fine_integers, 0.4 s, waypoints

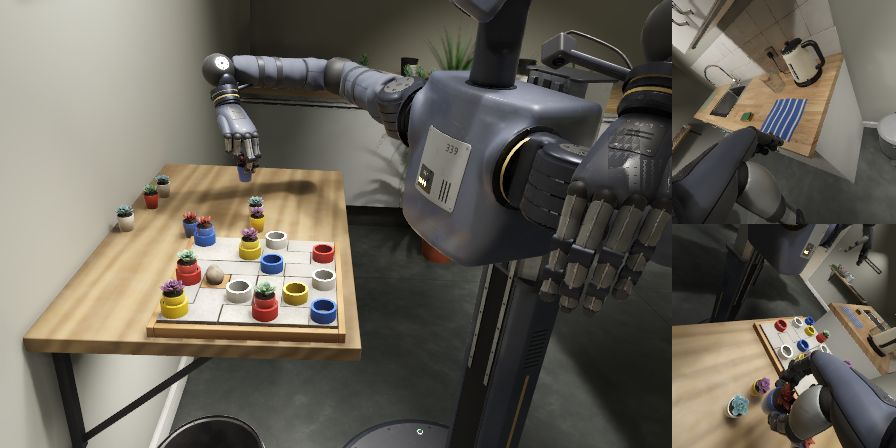R 357 -433 1008, 0 -1 -100, -23 97 -1, 30, tips 15 23 125, 24 67 125, 7 68 126, -10 41 59, -22 41 53. L 230 398 1190, 0 0 -100, -87 -50 0, 96, tips 15 12 123, 21 -106 124, 4 -106 125, -13 -107 122, -28 -104 102. Camera 591 691 1410, -35 -83 -43, -93 36 6
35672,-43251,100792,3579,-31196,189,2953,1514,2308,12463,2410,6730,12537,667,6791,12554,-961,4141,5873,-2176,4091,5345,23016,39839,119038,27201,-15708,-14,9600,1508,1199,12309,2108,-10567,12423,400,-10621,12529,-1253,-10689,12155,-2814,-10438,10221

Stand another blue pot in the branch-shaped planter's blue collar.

36170,-26679,100780,3555,-31227,42,1574,1542,2981,12346,2360,6419,12471,659,6376,12438,-967,4142,5856,-2127,4020,5391,23028,39853,119030,27178,-15730,7,9600,1508,1197,12309,2108,-10567,12423,400,-10621,12530,-1253,-10689,12155,-2814,-10438,10221
